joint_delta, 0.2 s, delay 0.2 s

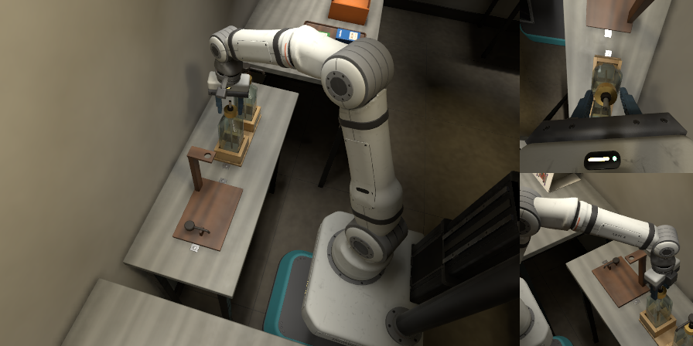R joints 30 22 94 0 63 -133, 521 -269 215, 0 0 -100, 98 22 0, 50. Torso joints 404. Camera 269 402 948, 12 -54 -83, -96 -28 5

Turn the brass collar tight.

R500499502500497151481
